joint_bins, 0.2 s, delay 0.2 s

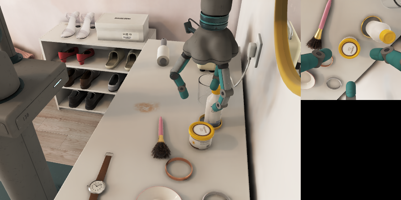R joints -8 25 14 73 0 68 1, 649 25 166, 0 1 -100, 99 12 0, 82, tips 0 -51 179, 44 25 179, -44 25 179. Camera 652 -564 568, -20 78 -59, 97 23 -2

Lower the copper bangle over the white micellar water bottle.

140 125 134 137 129 115 89 113 128 128 128 128 128 128 128 128 128
